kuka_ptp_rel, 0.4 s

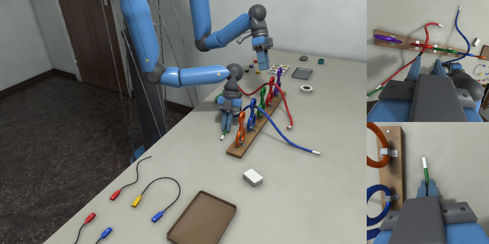R joints -29 0 95 -25 -102 104, 413 -137 767, 8 -42 -90, -98 -19 0, 8. L joints -6 0 128 17 -104 17, 464 112 944, 34 -32 -88, 0 -94 35, 36. Torso joints 675. Base. Camera 813 -991 1442, -48 67 -56, 83 55 -6

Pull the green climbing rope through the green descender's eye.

R: PTP_REL {A1 0.62, A2 -5.33, A3 11.73, A4 5.13, A5 1.89, A6 -11.95}
R: GRIP(0.0)
L: PTP_REL {A1 -0.04, A2 -0.05, A3 0.11, A4 -0.03, A5 -0.02, A6 0.03}
